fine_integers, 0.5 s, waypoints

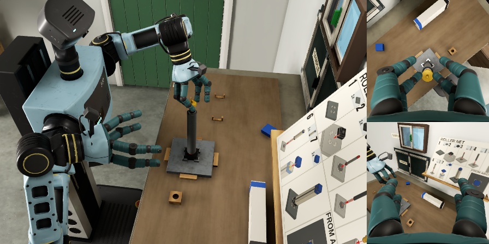R 352 -299 445, 85 49 -19, 51 -85 12, 112, tips 19 -66 131, 19 66 131, -19 66 131, -19 -66 131. L 434 -13 302, 32 -27 -91, -64 -76 0, 43, tips 18 30 131, 19 -30 131, -19 -19 131, -19 18 131. Base. Camera 508 -774 993, -10 69 -71, 99 14 -1
35176,-29873,44473,-21345,-7081,-18180,11170,1858,-6585,13116,1857,6569,13122,-1857,6569,13122,-1857,-6570,13121,43376,-1267,30163,27571,-10093,6091,4304,1843,2955,13112,1857,-2970,13102,-1857,-1944,13139,-1857,1765,13071,0,0,0

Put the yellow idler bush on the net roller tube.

35181,-29897,44466,-21344,-7094,-18193,11170,1858,-6583,13116,1857,6567,13122,-1857,6567,13122,-1857,-6567,13122,43330,-1337,28831,27684,-10233,6312,4368,1843,2886,13116,1857,-3054,13106,-1857,-1103,12910,-1857,973,12838,4,2,-2
